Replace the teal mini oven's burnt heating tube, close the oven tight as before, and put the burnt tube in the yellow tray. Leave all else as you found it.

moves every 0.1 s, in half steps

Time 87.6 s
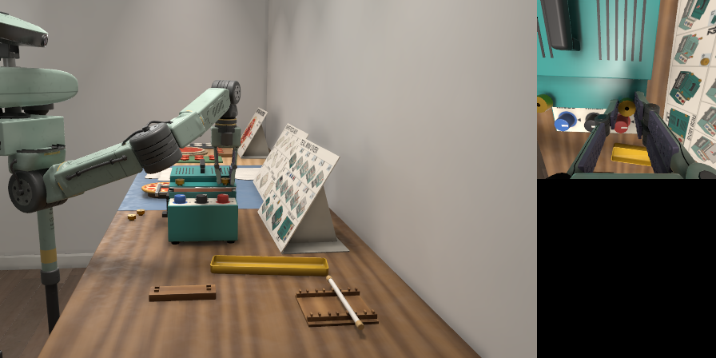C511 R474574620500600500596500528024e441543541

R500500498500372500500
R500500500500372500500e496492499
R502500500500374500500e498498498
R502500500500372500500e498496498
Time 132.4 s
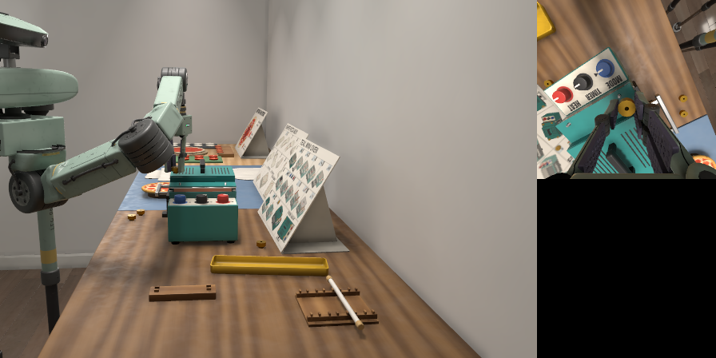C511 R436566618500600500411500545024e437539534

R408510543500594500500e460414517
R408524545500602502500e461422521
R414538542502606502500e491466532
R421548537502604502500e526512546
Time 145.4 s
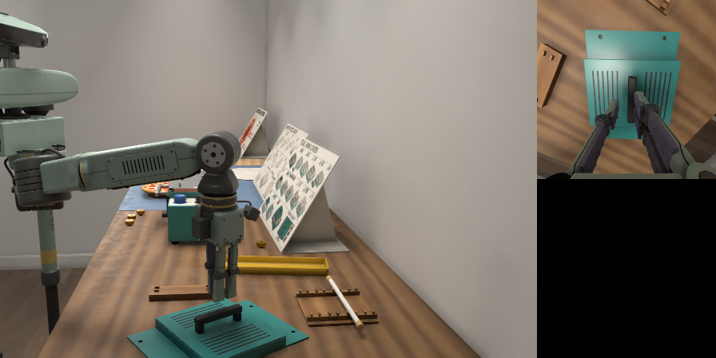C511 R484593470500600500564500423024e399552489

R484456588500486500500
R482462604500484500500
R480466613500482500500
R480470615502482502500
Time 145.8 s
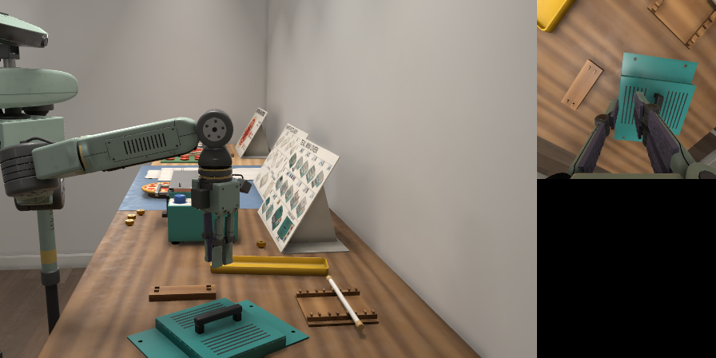C511 R481585491501600499573499431024e393547489

R478474615502482502500
R480478613502482502500
R480480615502482502500
R480480617502482502500
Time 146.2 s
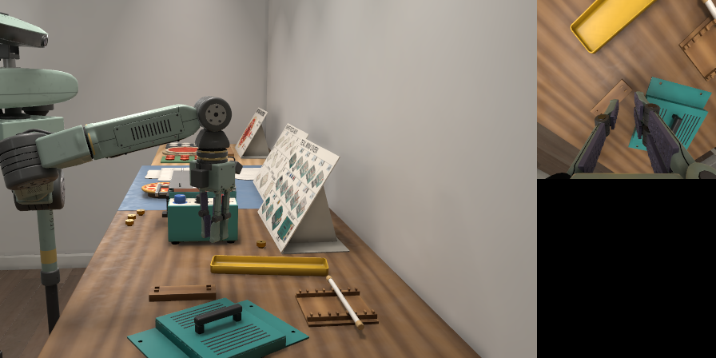C511 R476581514500600499581499441024e392543490

R480480617502480500500
R482482614502480500500
R480484617500480502500
R480484617500480502500
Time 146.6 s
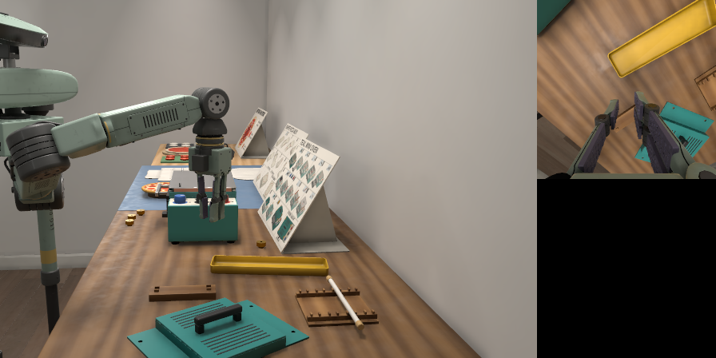C511 R472577537500600499588499453024e396539493

R480484615502478502500
R480486615502478500500
R480486617502480500500
R478486617502480502500
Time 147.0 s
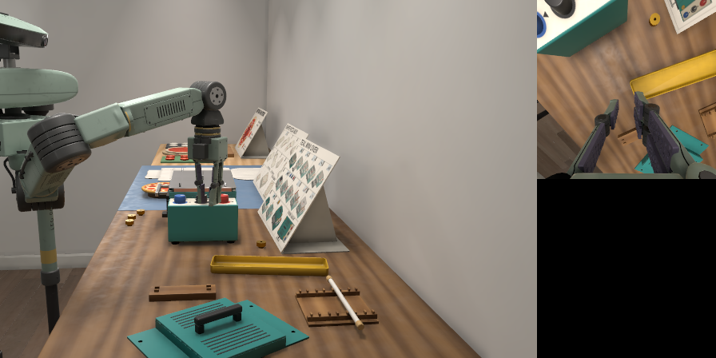C511 R468574561501600499594499466024e404535499

R480486615502480502500
R480488615500480500500
R482490614500480500500
R480490615502480500500e568508558
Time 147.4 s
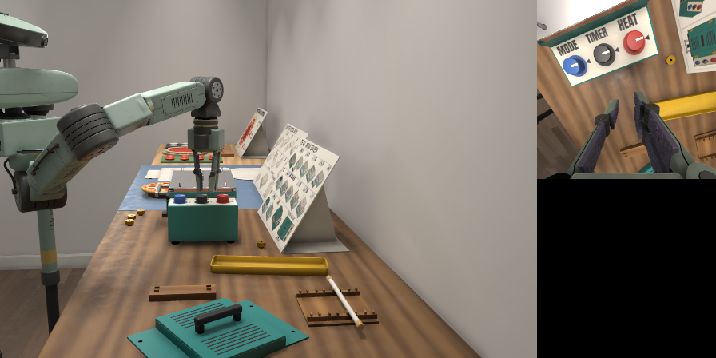C511 R464571584500600499598500480024e414531510

R480490617502480500500e573514565
R480490615502480500500
R480490615500482500500
R480492615500482500500
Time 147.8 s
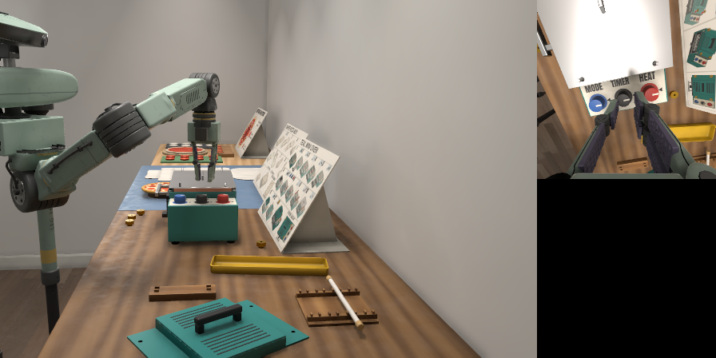C511 R460569608500600499600500494024e427531525

R482494612502482500500e555512590
R480494615502482500500e556520594
R478496617502482500500
R480496613500484500500
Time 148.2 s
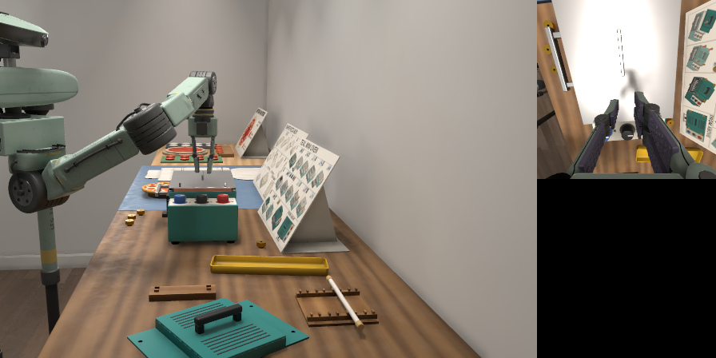C511 R456568632500600499600500507024e437532544

R480500604500486500500
R484506590502488500500
R491518558
R497530529502496500500
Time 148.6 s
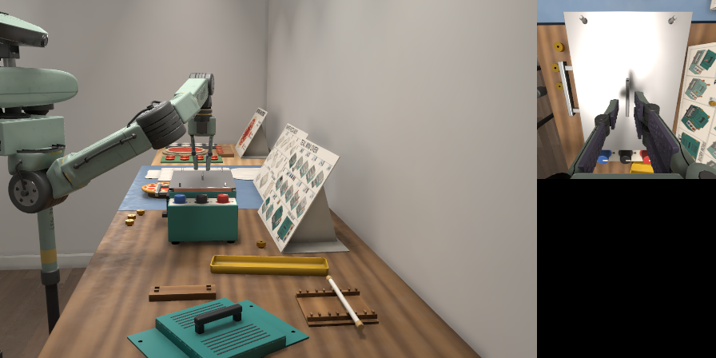C511 R453570648500600499599500514024e440531561

R501538508
R500536502
R500524500
hold
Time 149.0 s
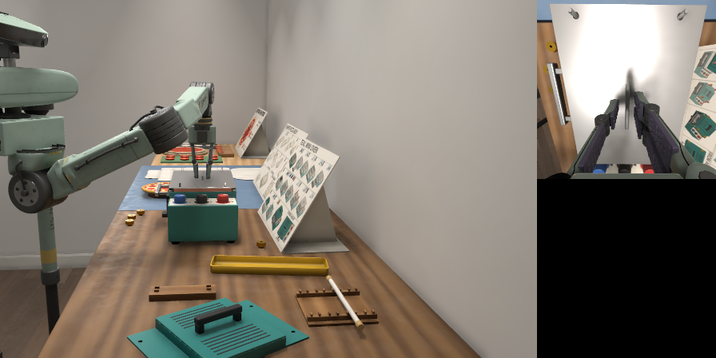C511 R453576648500600500599500514024e442534561

hold
hold
hold
R502498500500500500476
hold
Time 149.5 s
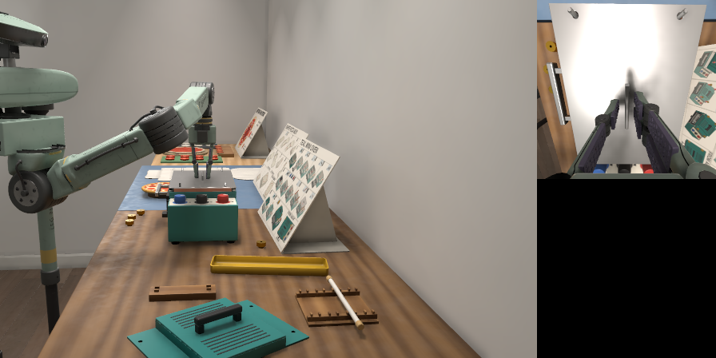C511 R453576648500600500599500514021e442534561

hold
hold
hold
hold
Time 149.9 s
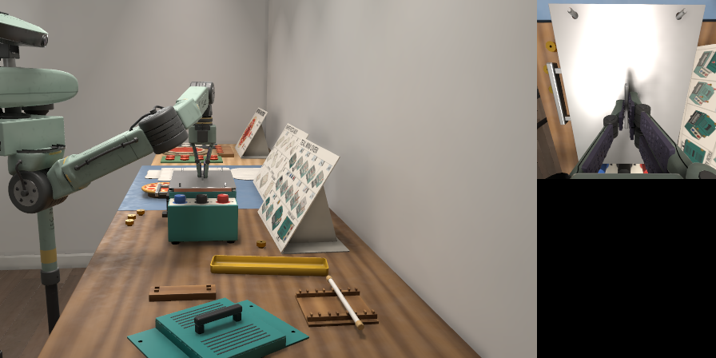C511 R453576648500600500599500514006e442534561

hold
hold
hold
hold
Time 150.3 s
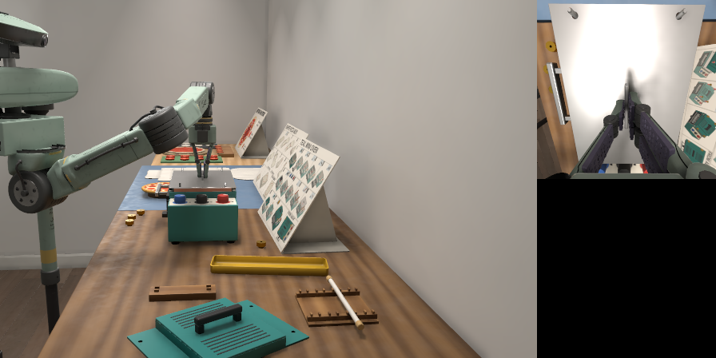C511 R453576648500600500599500514005e442534561

R500484500
R500468500
R500458500
R505456495
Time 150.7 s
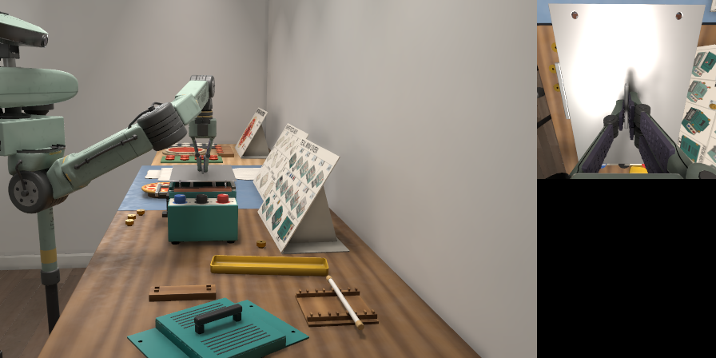C511 R453570648500600500599500514005e441532562

R518458475
R530458449
R532458420
R525460403
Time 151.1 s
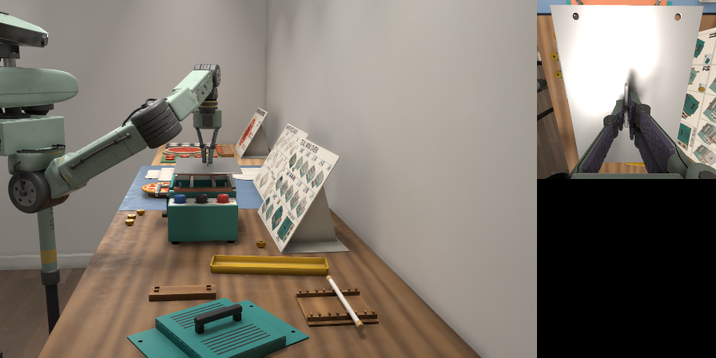C511 R459562636500600500599500514005e439530555

R515462392
R506466388
R500470387
R494474388
